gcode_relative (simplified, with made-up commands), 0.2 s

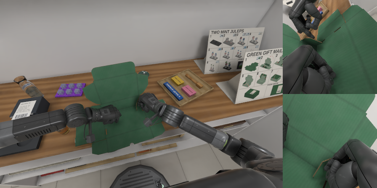R 440 -86 857, 38 32 -87, 86 24 46, 0, tips 21 44 81, 17 48 125, 6 44 74, -10 40 66, -22 39 60. L 391 54 816, 15 -11 -98, -26 95 -15, 0, tips 21 -44 80, 17 -47 124, 6 -44 75, -10 -40 66, -22 -39 60. Base. Head -12 48. Camera 83 -16 1385, 63 -14 -77, -21 -98 1

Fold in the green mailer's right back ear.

T1 G91 G1 X15.1 Y18.8 Z-0.7 A-4.7 B-5.1 C-3.3 S0.0
T1 M100 (index) 0.1 -3.9 -1.3
T2 G91 G1 X-0.1 Y0.4 Z0.0
